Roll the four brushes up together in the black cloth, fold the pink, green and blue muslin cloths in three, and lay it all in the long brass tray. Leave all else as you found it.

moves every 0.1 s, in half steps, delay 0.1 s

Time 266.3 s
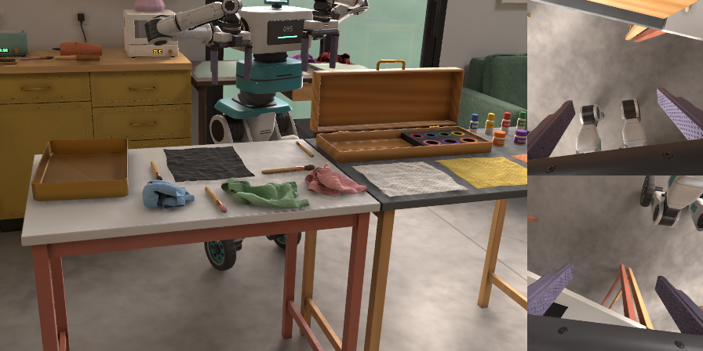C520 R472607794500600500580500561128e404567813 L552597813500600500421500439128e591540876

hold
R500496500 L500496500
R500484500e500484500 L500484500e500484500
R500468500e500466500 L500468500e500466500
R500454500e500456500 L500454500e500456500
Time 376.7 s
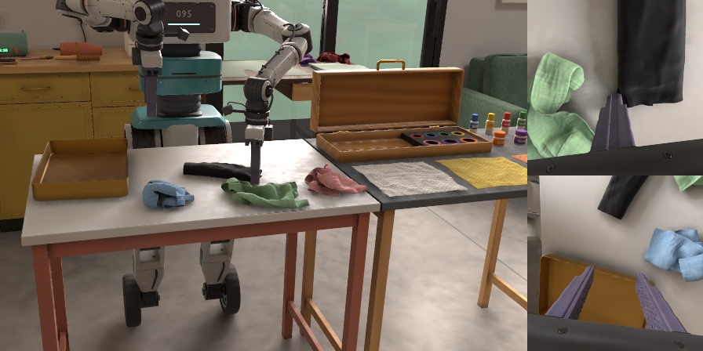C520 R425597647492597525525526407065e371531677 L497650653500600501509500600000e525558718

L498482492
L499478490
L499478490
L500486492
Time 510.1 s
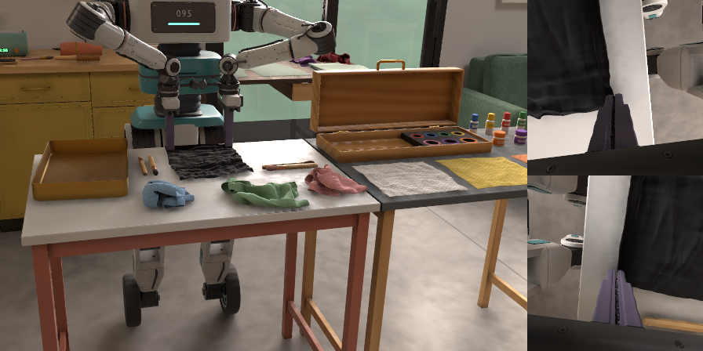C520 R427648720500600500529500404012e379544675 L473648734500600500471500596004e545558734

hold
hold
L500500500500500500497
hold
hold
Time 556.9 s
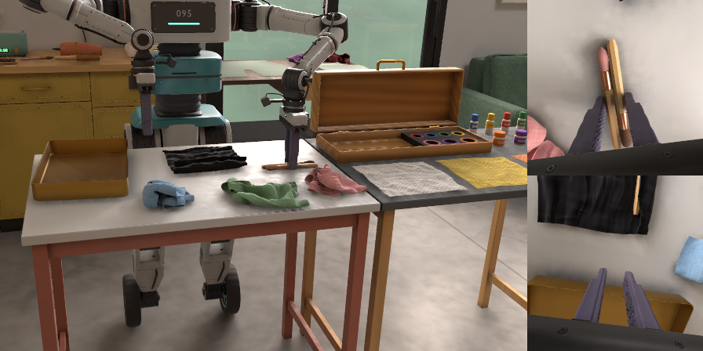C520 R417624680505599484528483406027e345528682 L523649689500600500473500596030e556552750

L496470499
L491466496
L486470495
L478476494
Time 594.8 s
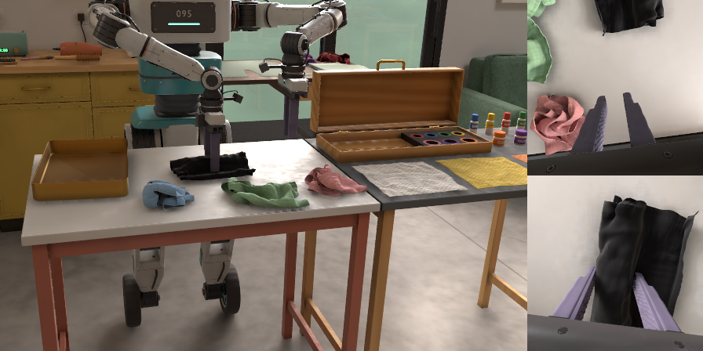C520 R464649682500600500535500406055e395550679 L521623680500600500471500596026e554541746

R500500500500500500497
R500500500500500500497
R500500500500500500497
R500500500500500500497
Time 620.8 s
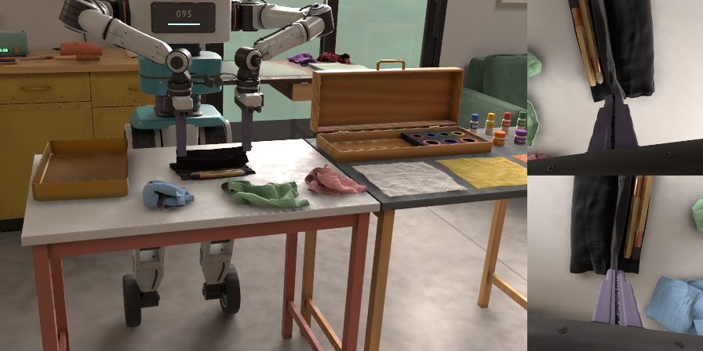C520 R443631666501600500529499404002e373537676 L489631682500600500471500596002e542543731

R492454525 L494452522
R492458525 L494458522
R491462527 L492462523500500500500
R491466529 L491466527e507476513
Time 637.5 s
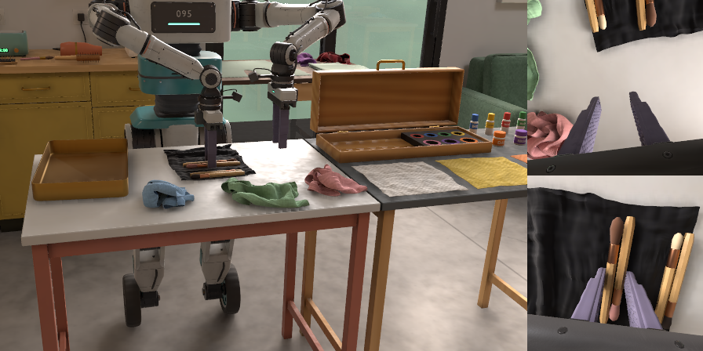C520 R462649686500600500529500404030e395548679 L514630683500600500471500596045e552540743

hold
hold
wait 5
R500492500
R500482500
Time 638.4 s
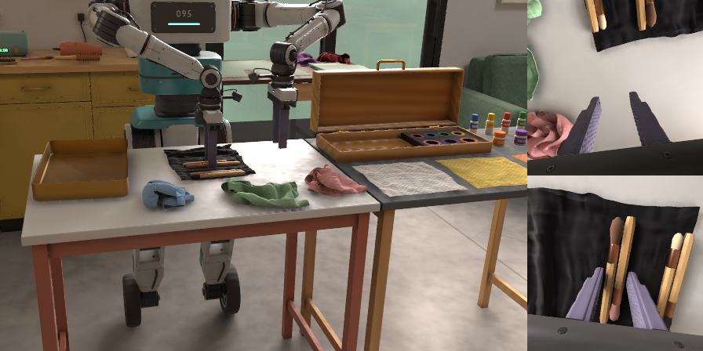C520 R462649687500600500529500404037e395548678 L514630683500600500471500596045e552540743

R500478500
R500480500
R500480500
R501480498500500500503
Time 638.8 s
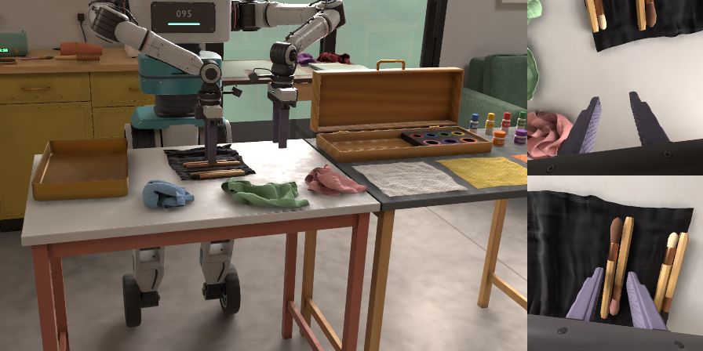C520 R462644686501600500529500404037e394545678 L514630683500600500471500596045e552540743

R504480484500498500500
R508482469500496500507
R513484455500496500500
R515488448501496502500
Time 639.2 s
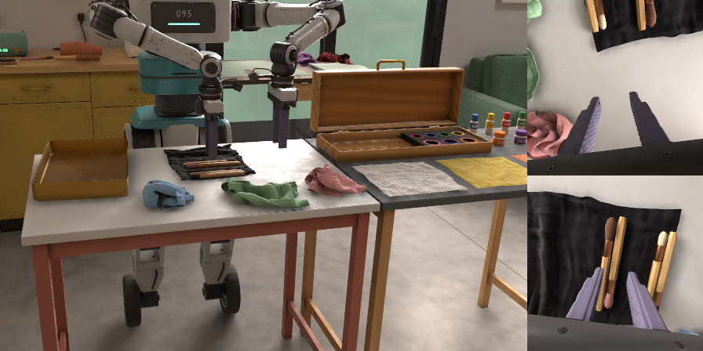C520 R464640682501600500531500405037e394544678 L514630683500600500471500596045e552540743

R514496453500496500500
R514504459
R513508461498498501500
R511510464498498501500
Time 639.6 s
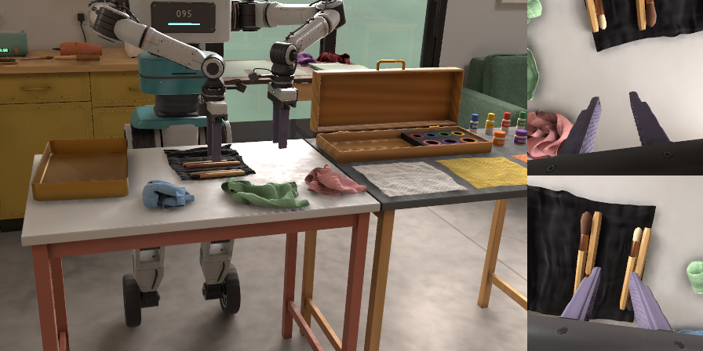C520 R467640672500600500533500406044e397547679 L514630683500600500471500596045e552540743

R507510473500498500500
R506508482500498500503
hold
hold
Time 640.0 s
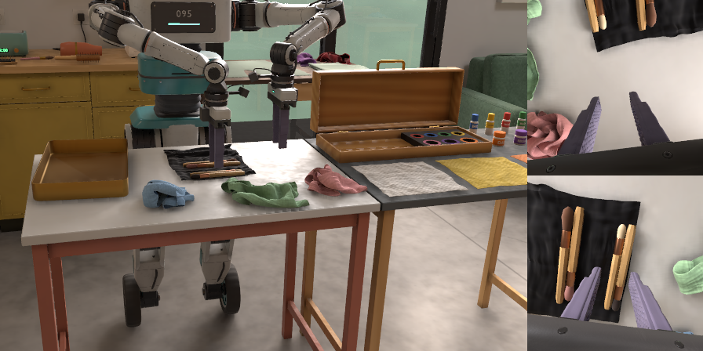C520 R468641666500600500534500406044e399549680 L514630683500600500471500596045e552540743

hold
R499500498500500500503
hold
hold
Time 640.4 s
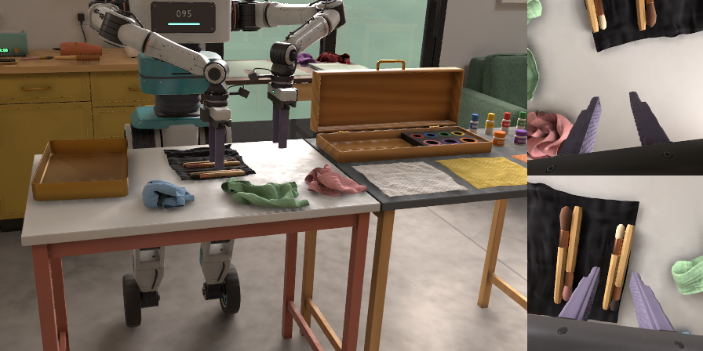C520 R468641666500600500534500406047e399549680 L514630683500600500471500596045e552540743

hold
R500512500
R498522499500500500497
R498524499
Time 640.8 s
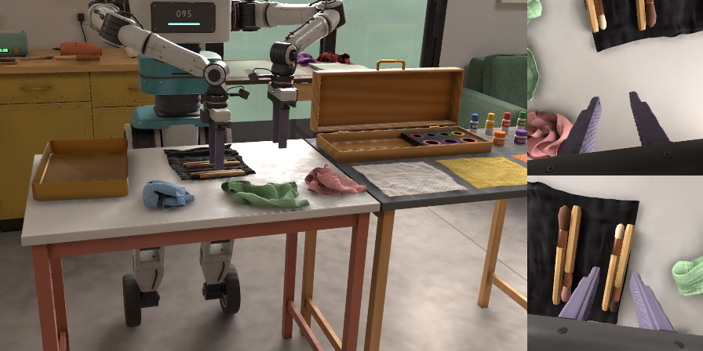C520 R468644666500600500534500406044e399550680 L514630683500600500471500596045e552540743

R499520498
R500518500
R500516500
R500512500
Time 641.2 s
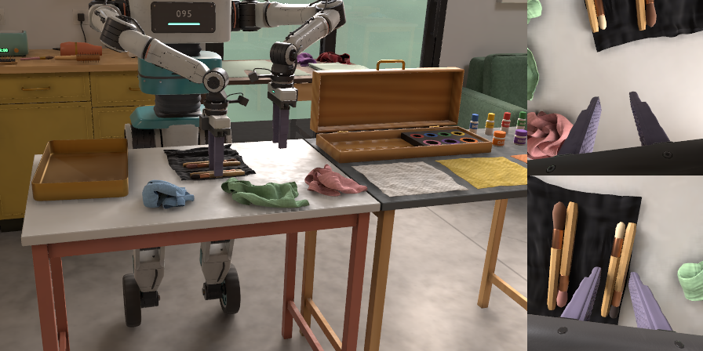C520 R468648666500600500534500406044e400553680 L514630683500600500471500596045e552540743

R500508500
R500504500
hold
hold
R500500500500500500496
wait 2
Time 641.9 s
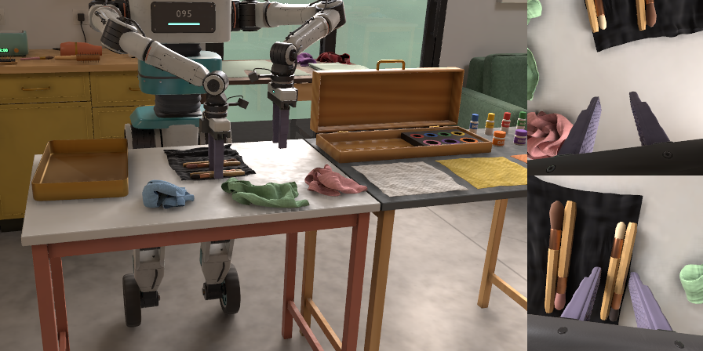C520 R468649666500600500534500406043e400554680 L514630683500600500471500596045e552540743

hold
R500500500500500500496
hold
R500500500500500500496
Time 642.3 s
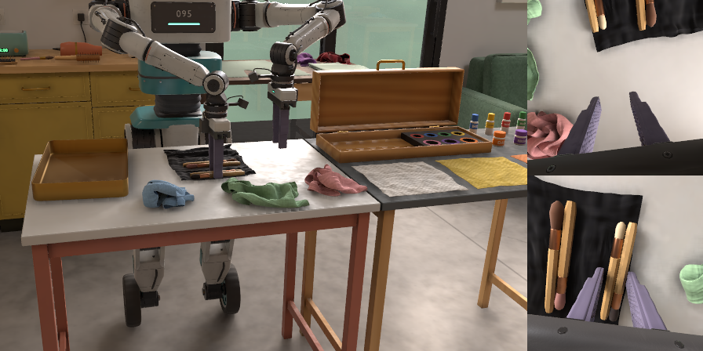C520 R468649666500600500534500406032e400554680 L514630683500600500471500596045e552540743

hold
R500500500500500500496
hold
R500500500500500500496
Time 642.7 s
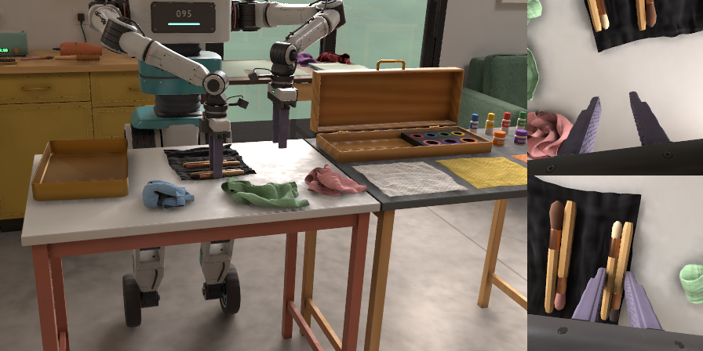C520 R468649666500600500534500406029e400554680 L514630683500600500471500596045e552540743

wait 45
R500490500
R501478502
R499474502
R497476505
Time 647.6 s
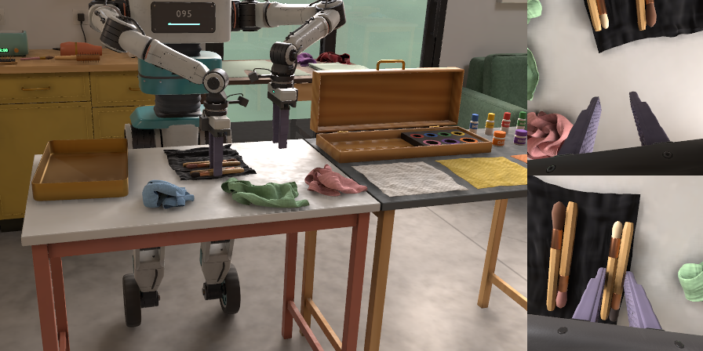C520 R468646666500600500535500406029e399551680 L514630683500600500471500596045e552540743

R495480512500502500500
R493482519500504500500
R486484526500506500500
R484488533500506500500
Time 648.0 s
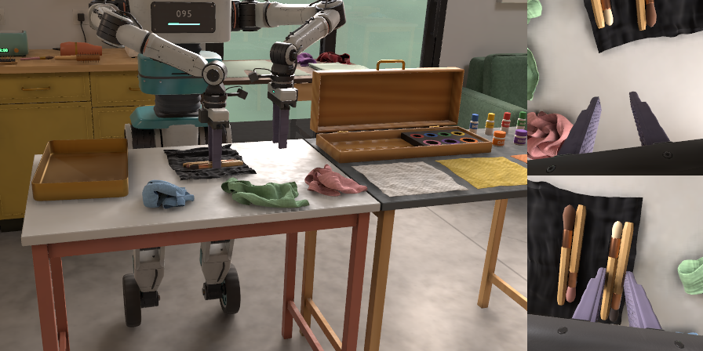C520 R466642669500600500532500405029e396547679 L514630683500600500471500596045e552540743

R483490536500504500500
R483494538502504499500
R482498534
R483502531
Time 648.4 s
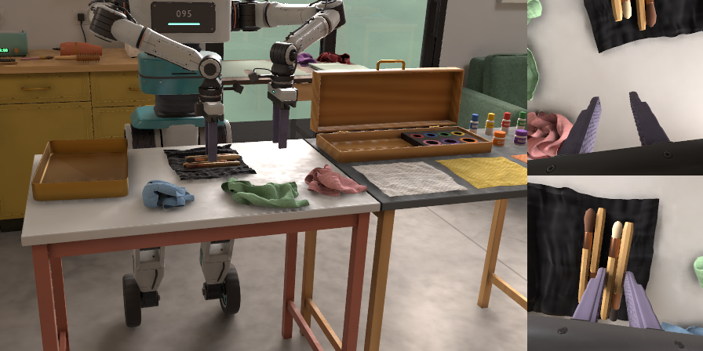C520 R463640677501600500529500404029e392545678 L514630683500600500471500596045e552540743

R487506530e500490500
R487508530e500492500
R490508523
R492508517500500500500
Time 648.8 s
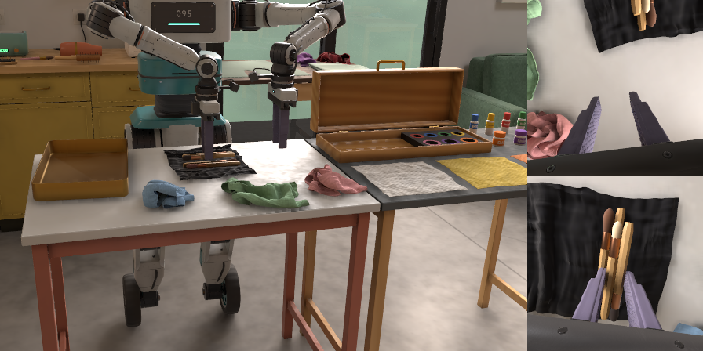C520 R460641684500600500529500404029e391543677 L514630683500600500471500596045e552540743

R496508507
R499508502
R500508500
R500508500
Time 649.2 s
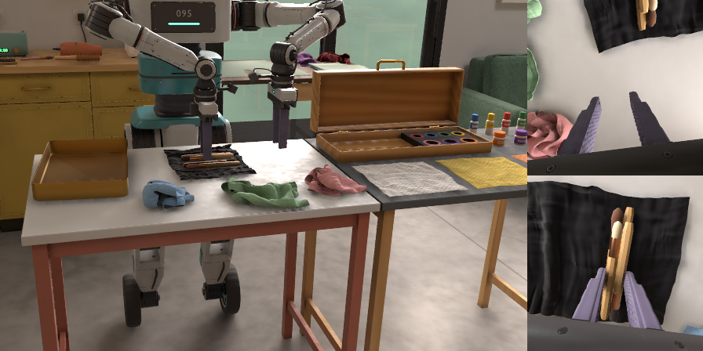C520 R459643685500600500529500404029e391544677 L514630683500600500471500596045e552540743

hold
hold
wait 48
R500504500
R500506500
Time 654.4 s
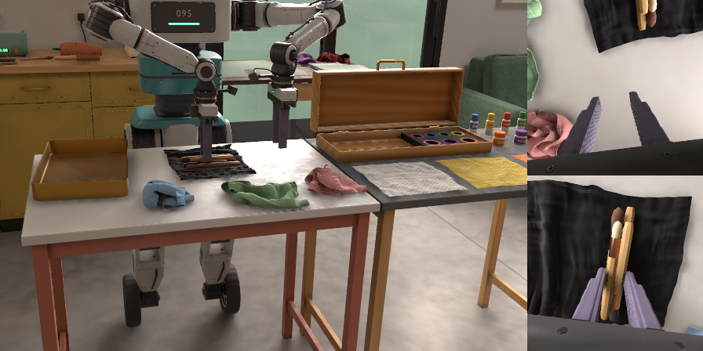C520 R459644685500600500529500404029e391545677 L514630683500600500471500596045e552540743

R500506500
R500504500
hold
hold
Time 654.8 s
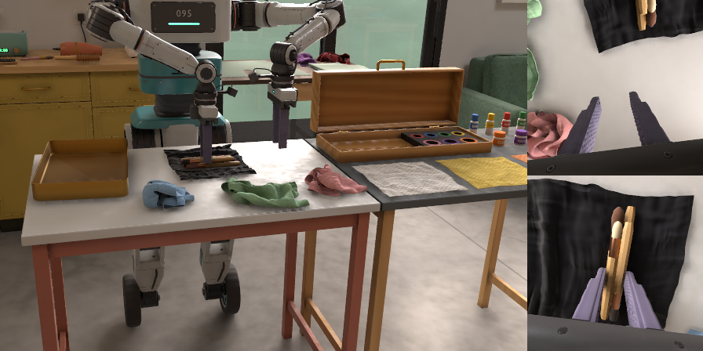C520 R459645685500600500529500404029e391545677 L514630683500600500471500596045e552540743

hold
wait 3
R500500500500500500510
R500500500500500500505
hold
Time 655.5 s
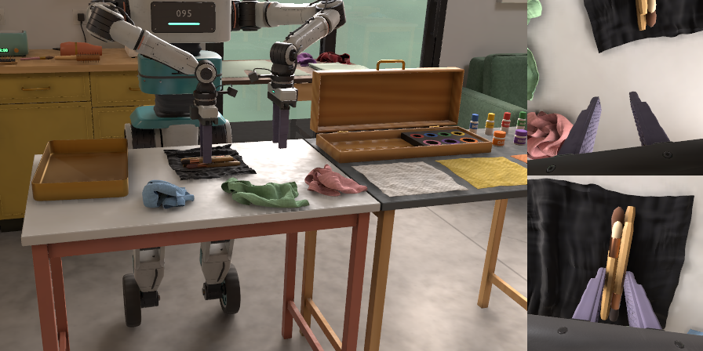C520 R459645685500600500529500404037e391545677 L514630683500600500471500596045e552540743

hold
hold
hold
hold
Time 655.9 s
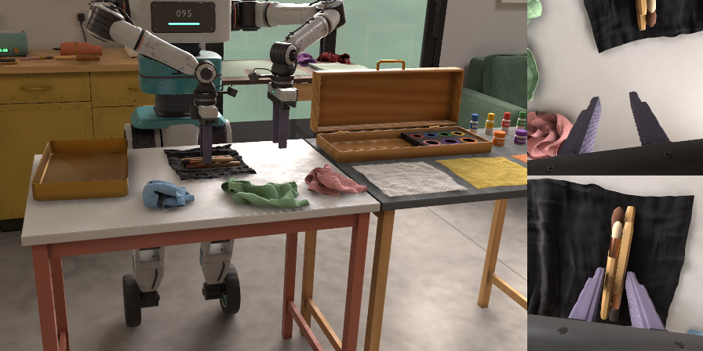C520 R459645685500600500529500404034e391545677 L514630683500600500471500596045e552540743

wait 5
R500488500
R500476500
R500472500
R500476500
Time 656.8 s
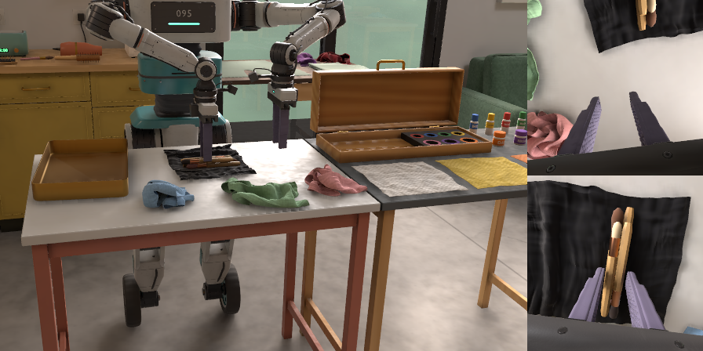C520 R459642685500600500529500404034e391543677 L514630683500600500471500596045e552540743

R500480500
R499486498 L498500501500500500494
R493490489 L491502498
R483494476500500500496 L481506493500500500490
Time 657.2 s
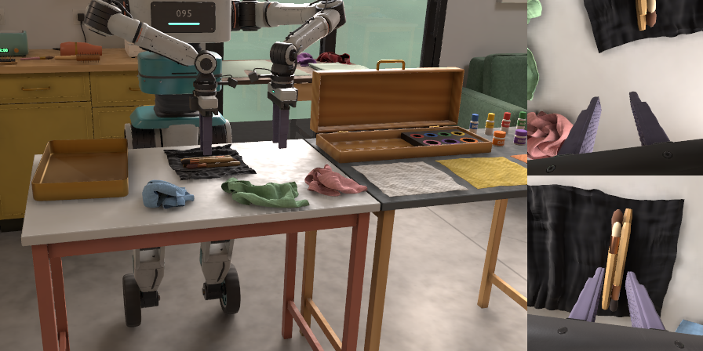C520 R459638685500600500529500404034e389541677 L514630683500600500471500596045e552540743

R473496460 L470512487
R465496447500500500494 L461516486500500500495
R467496445 L459518484
R472500448 L459522484
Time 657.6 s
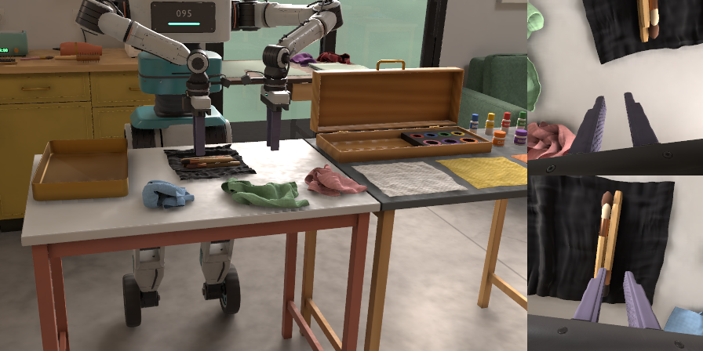C520 R453637675501600500529500404028e382541676 L506633680500600500471500596030e548542736

R478508450 L457526485
R484518455 L457530485500500500497
R487528458 L456532483e468516467
R489532459498500501497 L457534485e467516468
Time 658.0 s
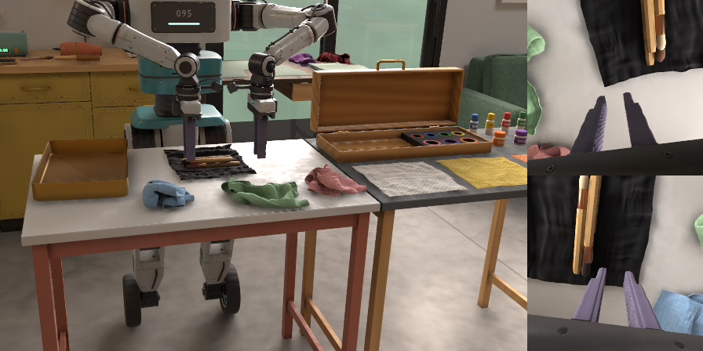C520 R448639665500600500529500404028e379544675 L497639677500600501471499596027e541546729

R494528469 L466530488e472514474
R497522480500500500500 L478522494
R499510490 L489510497
L496502499498500501497
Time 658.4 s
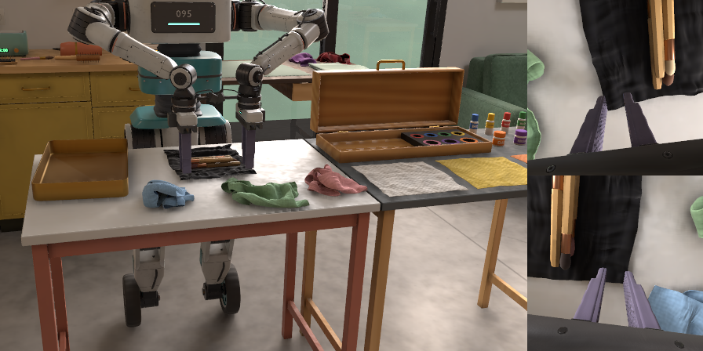C520 R447645659500600500529500404025e379548675 L490645674500600501471499596027e536548725

R500500500
L502500499
hold
hold
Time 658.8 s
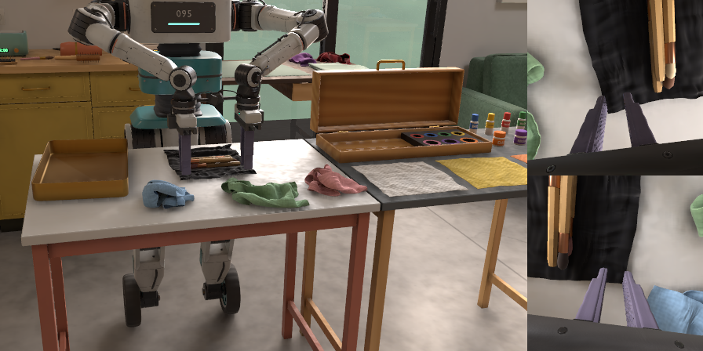C520 R447645659500600500529500404025e379547675 L490645674500600500471500596024e537548725

hold
hold
R500510500 L500510500
R501520502 L501520502500500500503
R501522504 L501522502
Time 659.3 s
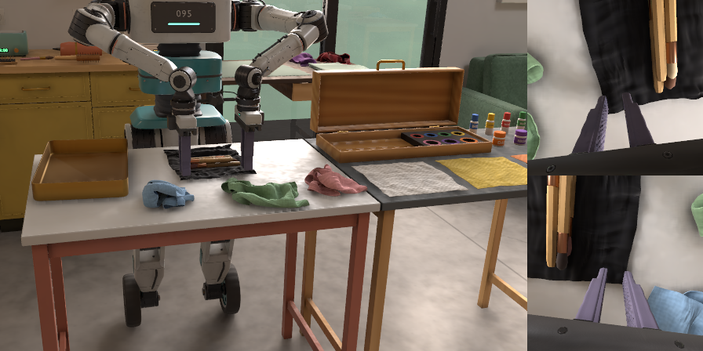C520 R447647659500600500529500404025e380549675 L490647674500600500471500596024e536549725

R501518502 L499518502
R501514502 L498514501
R501510502 L500510500
L500504500500500500497
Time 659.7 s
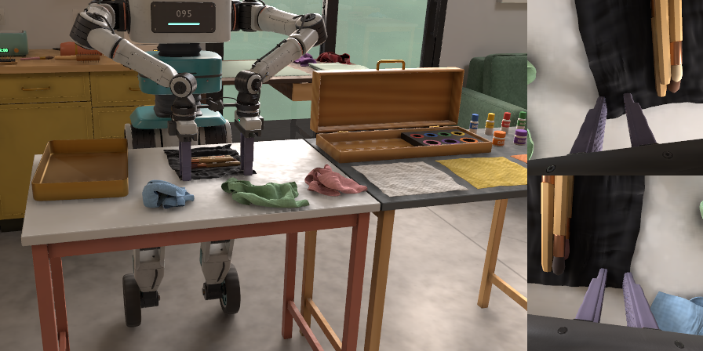C520 R447650659500600500529500404025e380550675 L490650675500600500471500596027e536551725

hold
hold
hold
hold
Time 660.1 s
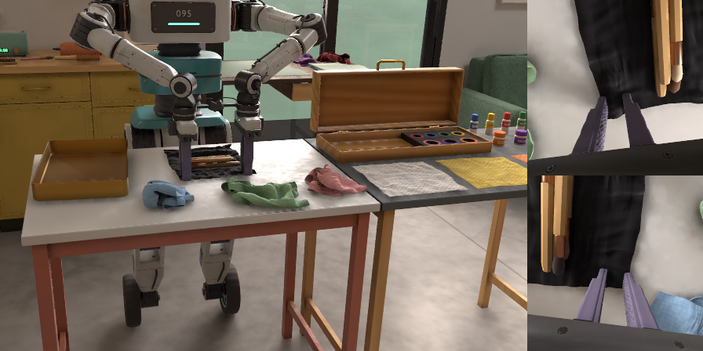C520 R447650659500600500529500404025e381550675 L490650674500600500471500596024e536551725

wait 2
R501504502500500500496 L501504502500500500497
R499504502500500500490 L499504504500500500492
R499504504500500500490
R499504504500500500490 L499504504502500499490
R499504504500500500490 L499504504
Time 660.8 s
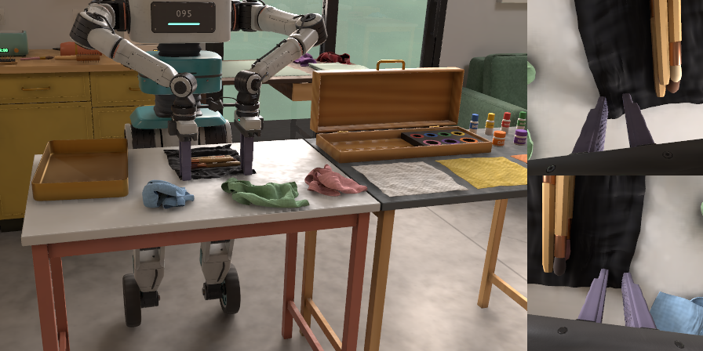C520 R447650660500600499529499404015e380550675 L490650675500600500471500596014e536551725

R499504502500500500494 L499504504500500500495
R497504505 L500504506
R497504505500500500497 L500504506500500500497
hold
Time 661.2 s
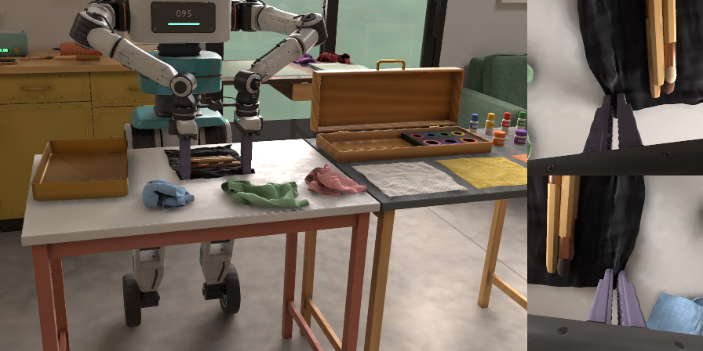C520 R446650661500600499529499404002e380550675 L490650676500600499471501596002e536551725

R499504502 L499504504
R499504504 L499504504
R497504505 L500504506
hold
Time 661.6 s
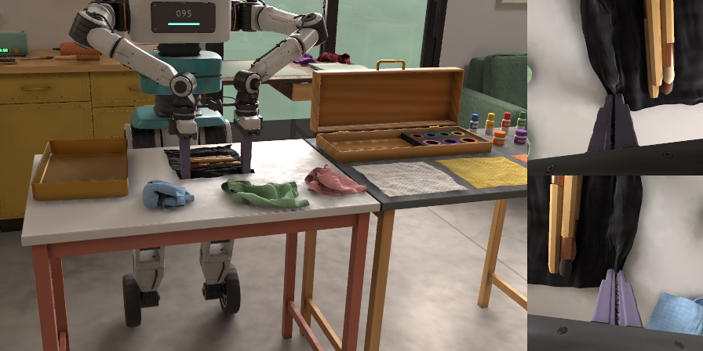C520 R446650661500600499529499404002e380550675 L489650676500600499471501596002e537551725

hold
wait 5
R500492506495500497500 L497494505494500500500
R499480511486500495500 L496482509487500497500
R497472511482500494500e487460499 L496476509484500494500
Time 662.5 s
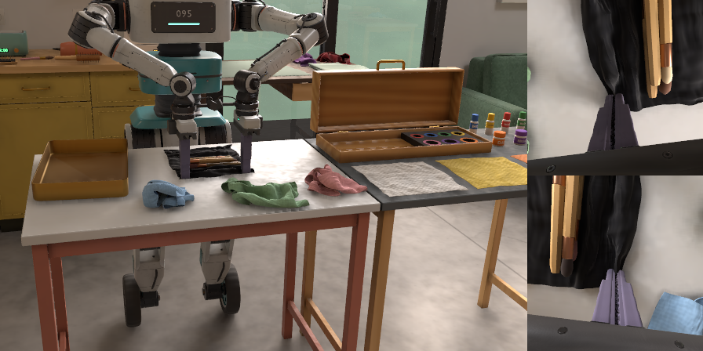C520 R446648662502600494529494405002e378547675 L489648677501600494471506596002e539549727

R497472511482500494500 L497476511483500492500
R497476511482502494500 L496478509482500494500e508474508
R495478514482502494500 L497480511480500495500
R494476516482500494500 L497480513480500493500
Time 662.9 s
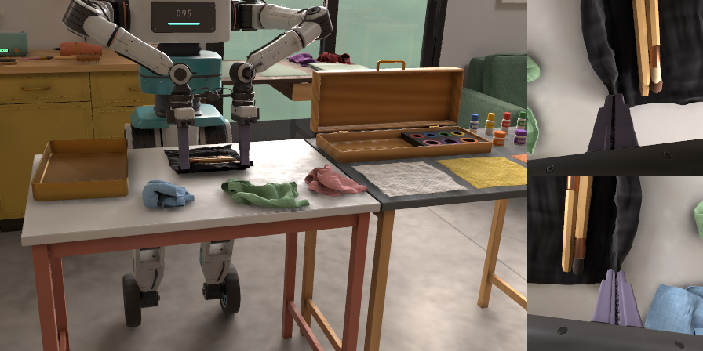C520 R445643665506598482528481406002e376539675 L488644679505598482472518594002e541544729

R494478518480500495500 L496482516480500493500
R494482518480500495500 L495484514480500495500
R494486518480500495500 L495488514482500494500
R494488516480500495500 L495492514481500493500
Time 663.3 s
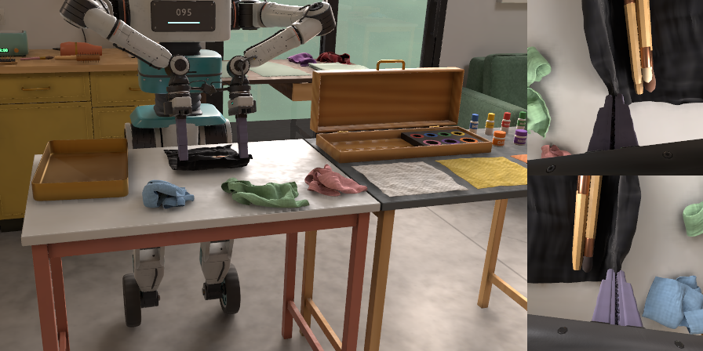C520 R444638669510593465527464411002e375535676 L487640683510593466473536589002e543543731

R494492516480500495500 L496494516480500493500
R494494518480500493500 L496494516480500495500
R494496518480500493500 L496496516480500495500
R494498518480500495500 L495496514480500493500
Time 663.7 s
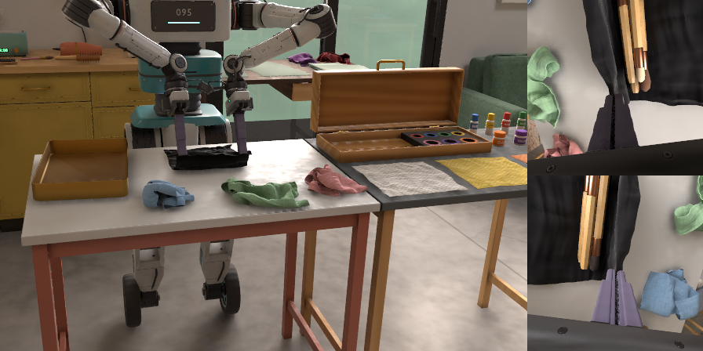C520 R443637673515587453525451417002e378537676 L487638686514587453475549584002e543546731

R494500518480500495500 L495498514480500493500e486520487
R493502520480500495500e534520503 L496502516480500493500
R493504520480500495500 L496504516481500493500
R493508520480500493500 L494506516481500493500
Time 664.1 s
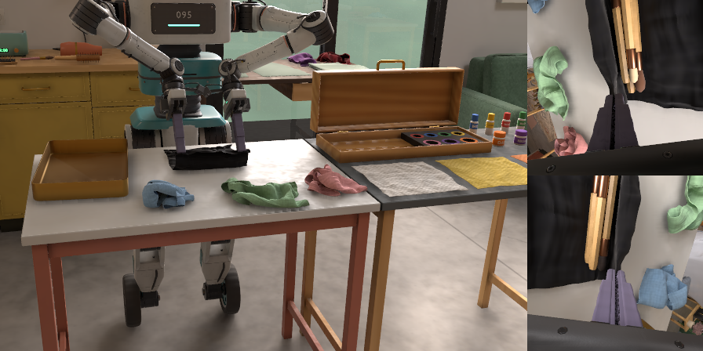C520 R442636677518578440523437426002e385541676 L485638689518578440478563575002e539552728

R493514520480500493500 L494510516480500493500
R494512516480500493500 L497508511480500493500e487556497
R497508511480502495500 L498504509482500494500e494558508
R500504506 L499502504489500497500e498536507
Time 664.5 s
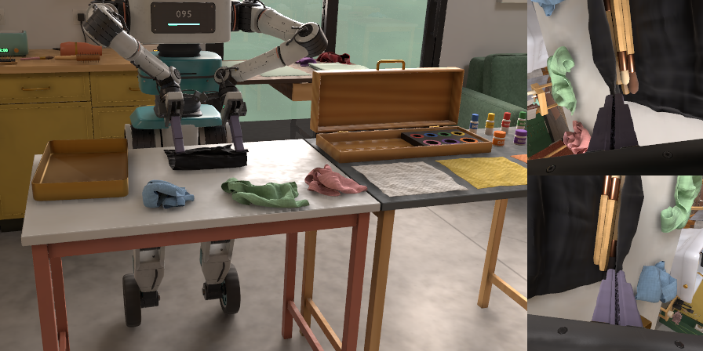C520 R440639681522567429519425436002e393551678 L484640692522567429481574565002e536563727

L500502500496500499500
R498502501500500500500
hold
hold
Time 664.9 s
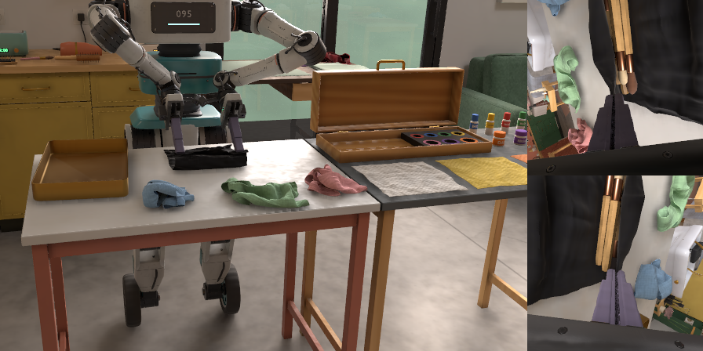C520 R440639681522564427518423439002e394552678 L484640693522565427482576562002e536565727

hold
hold
R499500502 L499502502
R497500505502500501510 L499504504500500500510
R499500504 L499502504
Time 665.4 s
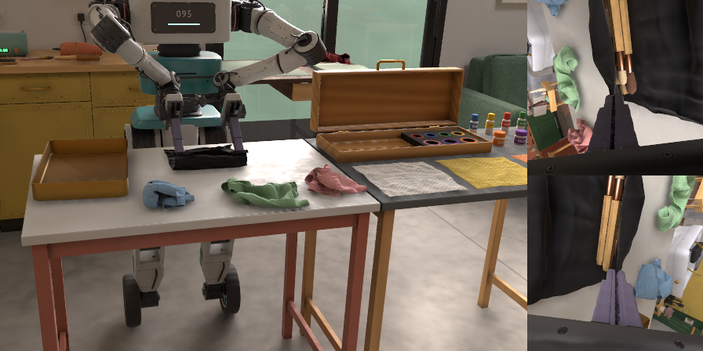C520 R440639682522565427519424438002e394552678 L484640693522565427482576562002e536565727

R501498502502500499500
hold
R500500500
hold
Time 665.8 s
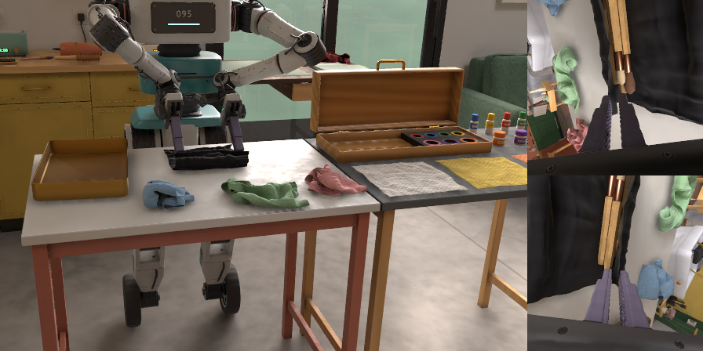C520 R440639682522565428519424437012e394552678 L484640693522565427482576562012e536565727

hold
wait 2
R499500502502500501500 L499500502502500501500
R499500504507500502500 L499502504507500502500
R500500506509500504500 L498502507507500502500
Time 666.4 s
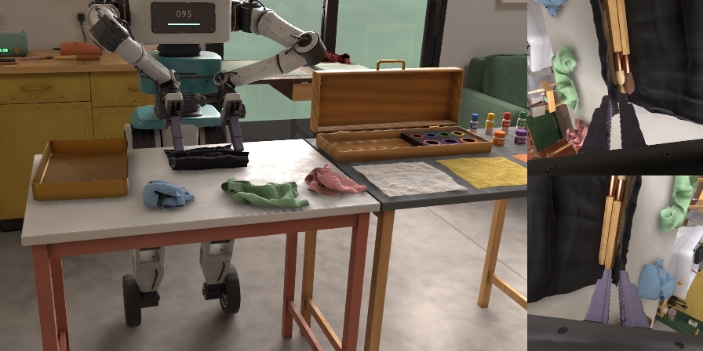C520 R440639683521568430520427435012e393551678 L484641694521567429481574564012e536565728

R496502509509500504500 L497500511507500502500
R495502514509498502500 L495500514509500502500
R495502514509500502500 L496502516509500502500
R497502513509500502500 L496502516507500502500
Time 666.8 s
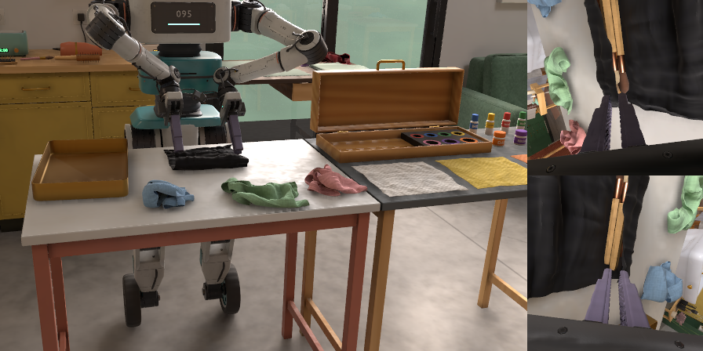C520 R439640685520573434521431431012e391550677 L483641697521571433480571568012e537564728

R497500513509500504503 L496500516507500504503
R495496514514500505500 L496498516516500504500
R493492514518500506504 L498494515522500505504
R491490513520500505500 L498488515522500506500e519462509
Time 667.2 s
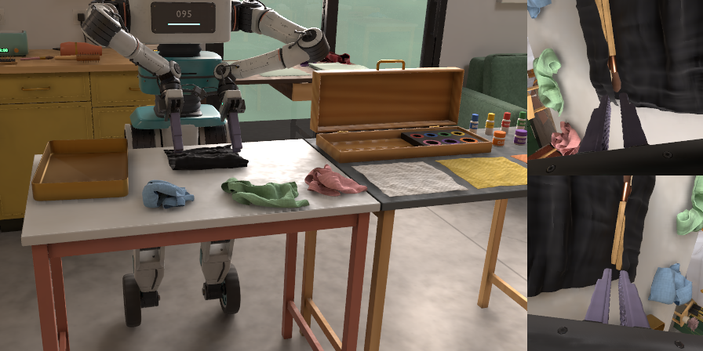C520 R438639688518579442523439424016e387546676 L482640700518578441478562575016e540561729

R493488512520500507500 L496486518523500508500e519456509
R493488514523500508500 L497486519527500509500e519462516
R491488515527500507500 L497486519529500509500e521462517
R491488515529500509500 L496484518529500509503e514464515
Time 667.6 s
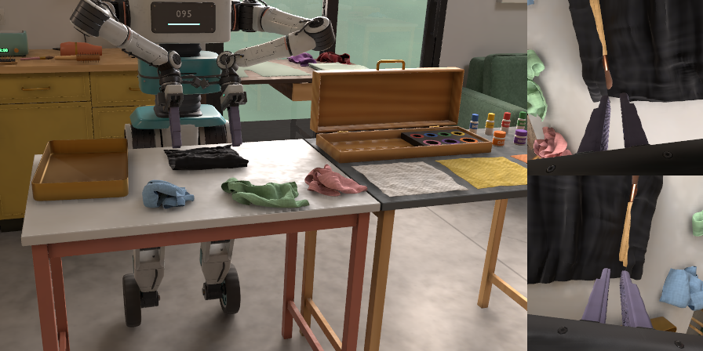C520 R436636692512591460526458413016e379540676 L482636705512591460474542587019e544552732

R492488517529500509504 L494484518529500509504
R492486517529500509500 L494482522529500509500
R494488516527500507500e474480503 L495484522527500507500
R496492509516500504500 L495490514516500506500
